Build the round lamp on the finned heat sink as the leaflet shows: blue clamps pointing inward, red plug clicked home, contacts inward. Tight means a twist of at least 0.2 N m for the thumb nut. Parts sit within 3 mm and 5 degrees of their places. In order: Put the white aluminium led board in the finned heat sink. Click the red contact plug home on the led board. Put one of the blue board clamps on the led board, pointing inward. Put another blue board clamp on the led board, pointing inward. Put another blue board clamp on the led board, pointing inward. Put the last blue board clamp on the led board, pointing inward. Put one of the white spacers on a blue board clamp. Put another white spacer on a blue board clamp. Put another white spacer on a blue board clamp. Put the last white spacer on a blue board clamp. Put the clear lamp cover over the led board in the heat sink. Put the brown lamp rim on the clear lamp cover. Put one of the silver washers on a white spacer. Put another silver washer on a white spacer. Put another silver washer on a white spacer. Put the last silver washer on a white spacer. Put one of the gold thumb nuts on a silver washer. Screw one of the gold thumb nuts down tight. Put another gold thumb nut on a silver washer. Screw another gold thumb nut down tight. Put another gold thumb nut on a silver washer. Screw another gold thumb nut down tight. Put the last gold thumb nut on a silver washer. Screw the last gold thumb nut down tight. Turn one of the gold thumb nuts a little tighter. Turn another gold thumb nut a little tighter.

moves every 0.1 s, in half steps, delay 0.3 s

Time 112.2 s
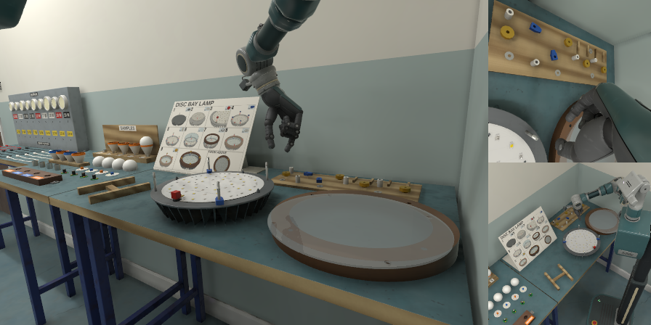C511 R522528428482593469594525521015t515526625i515569625m506543574r490540566l479539559e525449360

R520488525525534482500e497506510
R519488521523528485500e497504510
R517490517519524487500
R513490515517522489500
R509492513515518491500
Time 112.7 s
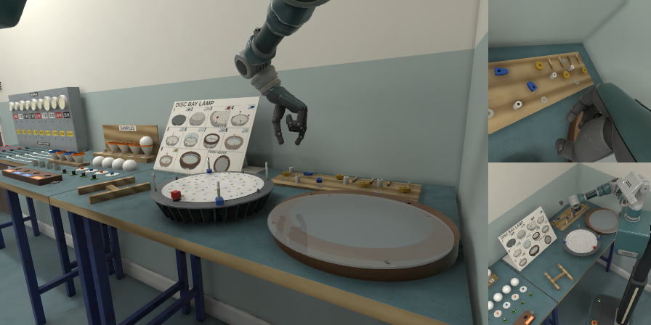C511 R529526437493600496599506492015t515526625i515569625m506543574r490540566l479539559e524451363

R507492510512514493500
R504494506508510495500
R502496502504506496500
hold
hold
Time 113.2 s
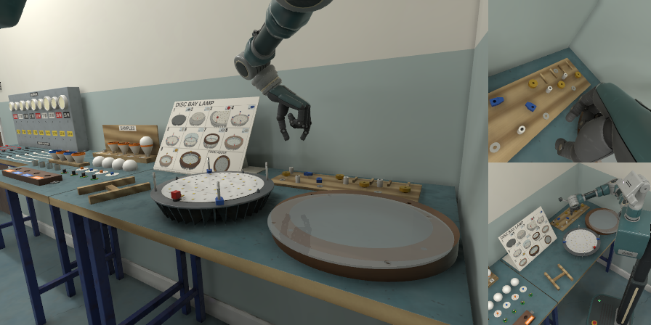C511 R533524441501600509597501477015t515526625i515569625m506543574r490540566l479539559e524452365

R498522498500500498500
R500548498
R500568496
R500574496e491524513
R500564496
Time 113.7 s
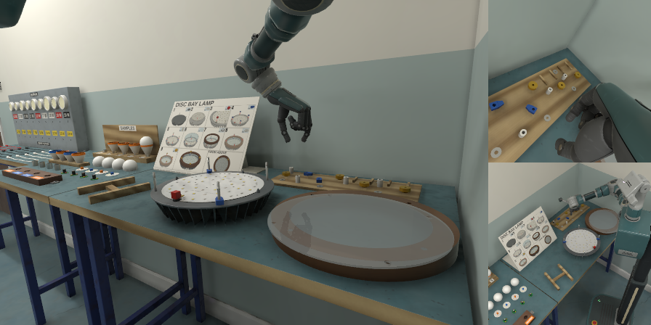C511 R534529441503600509597499476015t515526625i515569625m506543574r490540566l479539559e523454366

R500546498
R500522498
R498506498
hold
hold
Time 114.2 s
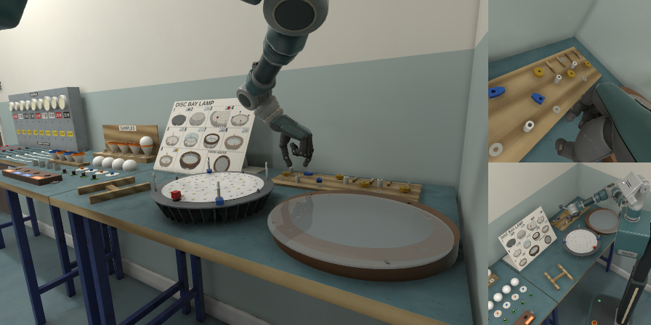C511 R534544441503600509597499476015t515526625i515569625m506543574r490540566l479539559e521459369

B502497500
B510489501
B520478503
B528469504
B529467504
B524473503
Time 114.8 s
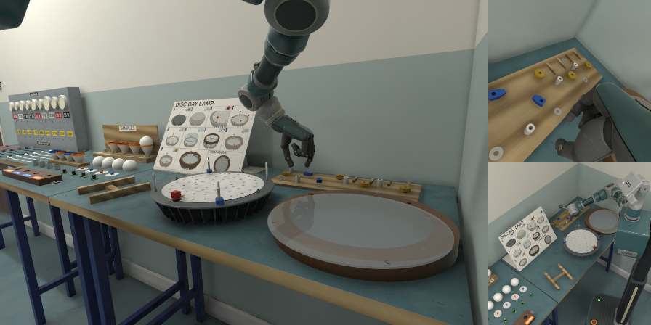C511 R538543444503599510597499476015t515526625i515569625m506543574r490540566l479539559e526459372

B514484502
hold
hold
hold
hold
